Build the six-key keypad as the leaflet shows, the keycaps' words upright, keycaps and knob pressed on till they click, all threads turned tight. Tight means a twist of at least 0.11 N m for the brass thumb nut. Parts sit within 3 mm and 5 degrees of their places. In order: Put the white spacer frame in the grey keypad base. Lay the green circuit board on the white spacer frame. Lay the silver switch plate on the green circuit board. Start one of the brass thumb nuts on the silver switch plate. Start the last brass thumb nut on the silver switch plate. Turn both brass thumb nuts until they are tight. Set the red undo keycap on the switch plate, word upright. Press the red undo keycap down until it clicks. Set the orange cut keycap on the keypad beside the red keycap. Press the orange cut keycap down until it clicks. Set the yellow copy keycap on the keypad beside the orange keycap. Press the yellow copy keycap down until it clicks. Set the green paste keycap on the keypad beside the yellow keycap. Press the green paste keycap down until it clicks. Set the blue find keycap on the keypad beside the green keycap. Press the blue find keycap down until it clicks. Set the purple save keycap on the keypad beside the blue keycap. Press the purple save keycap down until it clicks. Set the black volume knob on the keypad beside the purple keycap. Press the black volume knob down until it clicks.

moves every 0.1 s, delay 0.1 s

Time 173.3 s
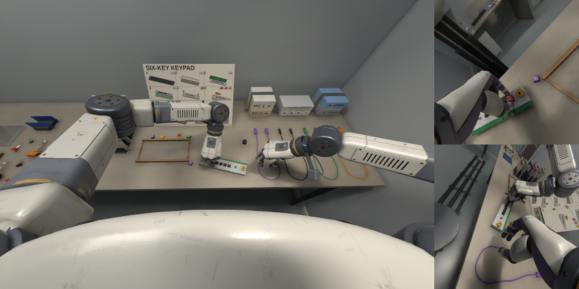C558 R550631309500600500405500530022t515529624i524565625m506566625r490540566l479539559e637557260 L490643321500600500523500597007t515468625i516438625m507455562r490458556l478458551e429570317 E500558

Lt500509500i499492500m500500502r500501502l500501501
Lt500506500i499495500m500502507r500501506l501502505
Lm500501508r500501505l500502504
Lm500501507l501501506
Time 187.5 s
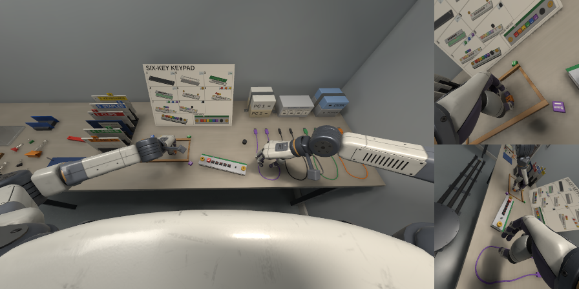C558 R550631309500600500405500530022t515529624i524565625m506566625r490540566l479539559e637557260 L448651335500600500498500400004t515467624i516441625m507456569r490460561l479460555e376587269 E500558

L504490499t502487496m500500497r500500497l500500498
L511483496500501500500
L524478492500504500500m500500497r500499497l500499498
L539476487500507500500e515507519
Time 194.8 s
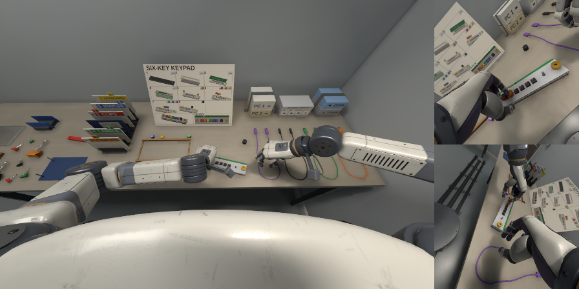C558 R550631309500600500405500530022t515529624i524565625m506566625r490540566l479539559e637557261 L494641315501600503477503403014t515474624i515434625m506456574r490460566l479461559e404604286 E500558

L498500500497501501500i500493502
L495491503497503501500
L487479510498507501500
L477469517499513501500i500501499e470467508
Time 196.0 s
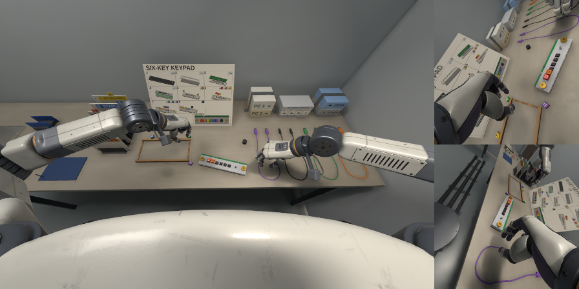C558 R550631309500600500405500530022t515529624i524565625m506566625r490540566l479539559e637557260 L460621338497600503421499438016t515474624i515431625m506456574r490460566l479461559e372569278 E500558

L451528534502528500500
L452535534502529501500
L455538532502527501500
L460536529502524500500
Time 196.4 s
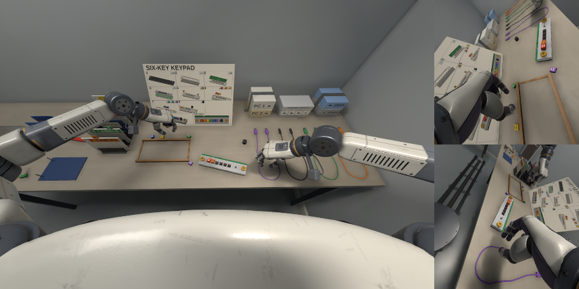C558 R550631309500600500405500530022t515529624i524565625m506566625r490540566l479539559e637557260 L440632352498600506404500471016t515474624i515431625m506456574r490460566l479461559e374571279 E500558

L468528522502520500500
L477519515502514500500
L487511508501508501500
hold
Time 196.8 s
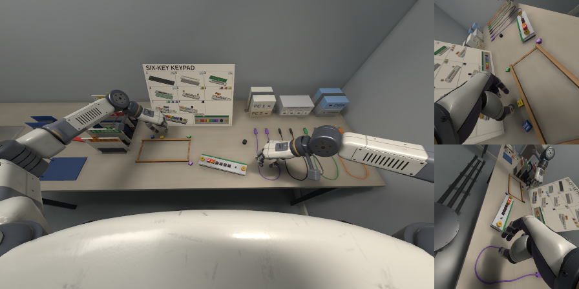C558 R550631309500600500405500530022t515529624i524565625m506566625r490540566l479539559e637557260 L429642360500600508400501495016t515474624i515431625m506456574r490460566l479461559e379576284 E500558

L499501501
hold
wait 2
L499502499
L499504497
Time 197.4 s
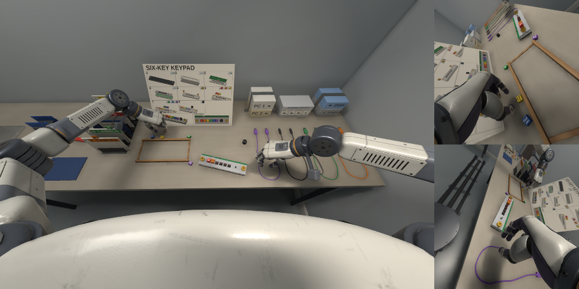C558 R550631309500600500405500530022t515529624i524565625m506566625r490540566l479539559e637557260 L428643361500600508400500496016t515474624i515431625m506456574r490460566l479461559e380576285 E500558

L500508494
L500512493501499500500
L500515494
L500516496
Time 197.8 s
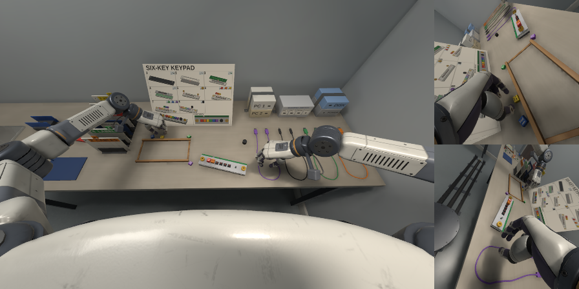C558 R550631309500600500405500530022t515529624i524565625m506566625r490540566l479539559e637557260 L428646358499600509400500496016t515474624i515431625m506456574r490460566l479461559e379578283 E500558

L500512499
L500508500
hold
hold
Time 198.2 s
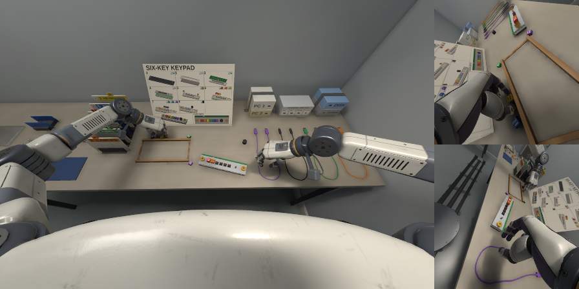C558 R550631309500600500405500530022t515529624i524565625m506566625r490540566l479539559e637557260 L428651358499600509400500495016t515474624i515432625m506456574r490460566l479461559e380579283 E500558

hold
Lt500490500i500510500
hold
Lt500496500i500506500
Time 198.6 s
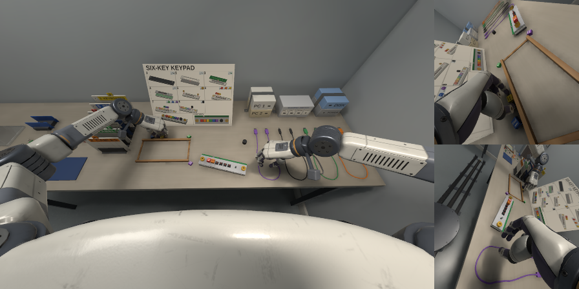C558 R550631309500600500405500530022t515529624i524565625m506566625r490540566l479539559e637557260 L428650358500600509400500495006t515468624i515438625m506456574r490460566l479461559e379579283 E500558

Lt501496499i501504499m500500499r500500499
Lt501492497i501509497m500500497r500500497l500500498
Lt501487496i502513495
L500499500m500500497r500500497l501500497
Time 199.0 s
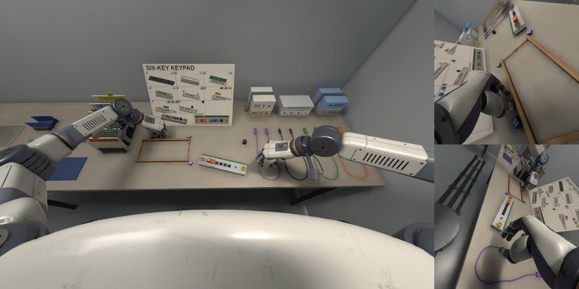C558 R550631309500600500405500530022t515529624i524565625m506566625r490540566l479539559e637557260 L428651358499600509400500495003t515466623i516440625m506456572r490460564l479461558e380579283 E500558

L500496500i502512496m500500497r500500497
L504490499500497500500t501488496m500500497r500500497l501499498
L510483497500491500500m500500497r500500497l500500498
L519481495500483500500m500500497r500500497l500500498
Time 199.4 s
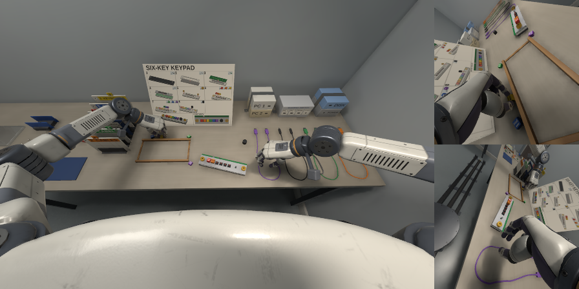C558 R550631309500600500405500530022t515529624i524565625m506566625r490540566l479539559e637557260 L430647357499600509400500490003t515466623i516440625m507456568r490460560l479460555e378578281 E500558

L528484492500474500500e487486489
L535489490500469500500m500500497r500499498l500499498
L536493490500468499500e495497494
L536497490500468499500m500500497r499499498l500499498e502512495
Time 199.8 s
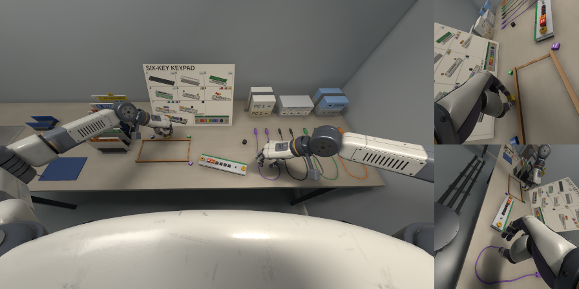C558 R550631309500600500405500530022t515529624i524565625m506566625r490540566l479539559e637557260 L441642354495600508411499454003t515466623i516440625m507456565r491459558l479459552e374574278 E500558

L536499490500468499500e509528494
L539500490500465500500e520544495
L541500490500461500500m500499499r500498499l500499499e532556496
L544502489500457500500e545558503
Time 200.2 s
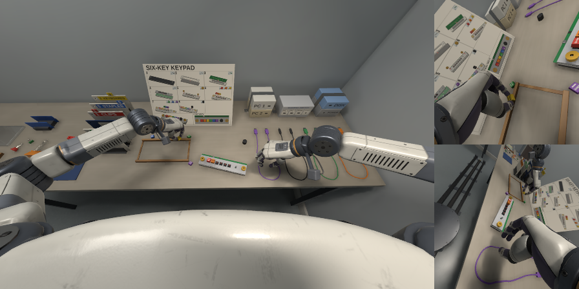C558 R550631309500600500405500530022t515529624i524565625m506566625r490540566l479539559e637557260 L457642349493600504441499419003t515466623i516440625m507455563r490458556l478459551e381589276 E500558

L546505489501455500500
L543509490501458500500
L537513491500465501500
L524516493500476501500
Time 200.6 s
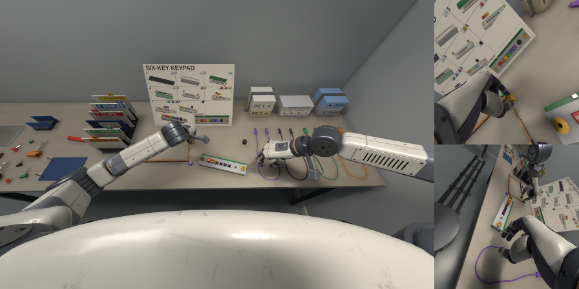C558 R550631309500600500405500530022t515529624i524565625m506566625r490540566l479539559e637557260 L473645345493600501492500400004t515466623i516440625m507455563r490457556l478458551e402608279 E500558

L514517496500487501500
L505514499500494501500
L501510500
hold
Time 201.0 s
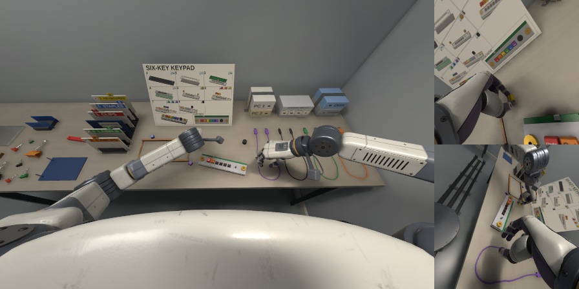C558 R550631309500600500405500530022t515529624i524565625m506566625r490540566l479539559e637557260 L477650344492600500505500400004t515466623i516440625m507455563r490457556l478458551e409612279 E500558

L500502500
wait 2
Lt501492498i501508498
Lt500498500i500502500
Lt500502500i500498500
Lt500503500i500496500
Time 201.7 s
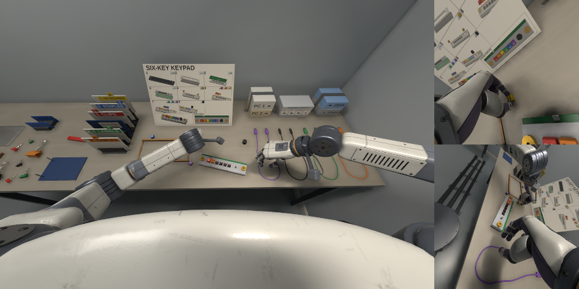C558 R550631309500600500405500530022t515529624i524565625m506566625r490540566l479539559e637557260 L477651344491600500505500400005t515467624i516440625m507455563r490457556l478458551e409612279 E500558

Lt500505500i500494500m500500501r500500501l500500501
Lt500506500i499493500m500501505r500502504l500502504
Lt500507501i499492501m500501504r500501503l500501503
Lt501506501i499493501m500501507r500502506l500501504
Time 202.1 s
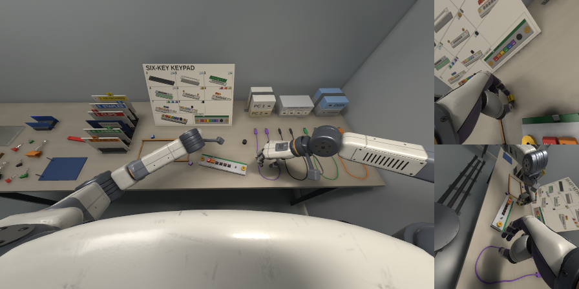C558 R550631309500600500405500530022t515529624i524565625m506566625r490540566l479539559e637557260 L477651344491600500504500400012t514472624i515434625m507456566r490458558l478459553e409612279 E500558

Lt501505501m499499504l500500503
Lt501504500i500496500m499499504r500500504l500500503
L500500500m500500502r500500502
L500497500m500501504r500500503l501501503
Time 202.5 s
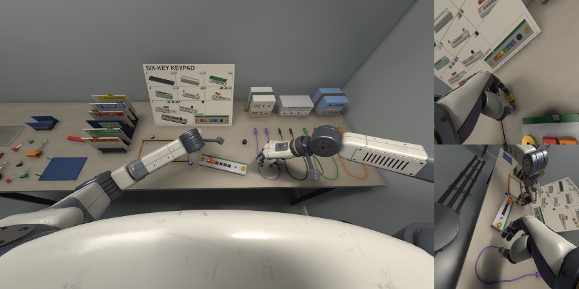C558 R550631309500600500405500530022t515529624i524565625m506566625r490540566l479539559e637557260 L477651344491600500504500400019t515476624i515429625m506455571r490459564l478459557e409612279 E500558

L500492500500501500500t500494499i500505499m500501502r500500502
L500485500500505500500t500487498i501511498m500500498r500500498l501501499
L499482501500512499500t499500500i500500501m500500499r500500499l501500500e486488506
L500483502500524498500t500501501i500499501m500500502r500500501l500500501e475481505
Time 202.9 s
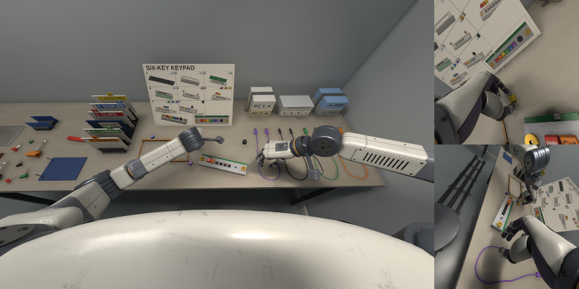C558 R550631309500600500405500530022t515529624i524565625m506566625r490540566l479539559e637557260 L477647344491600500500500400009t515469623i516435624m506456572r490460564l479461558e407610280 E500558

L499488503499536498500t500505501i499497501m500500502
L499494504499548497500m500500502
L499498505498555497500
L499499505498554497500
